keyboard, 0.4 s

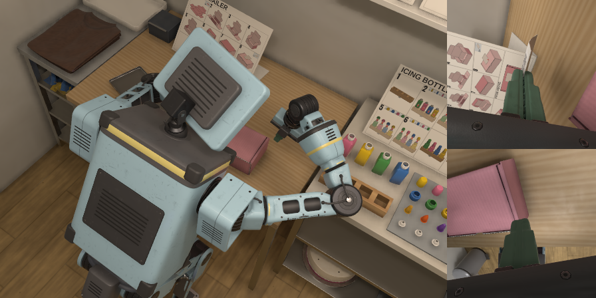R 279 1245 948, -21 97 14, 81 26 -53, 0. L 135 1272 1147, 45 49 75, -26 87 -41, 0. Base. Camera 1445, 6 81 58, 100 -7 0

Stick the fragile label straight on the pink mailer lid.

L> d19 r2 s20
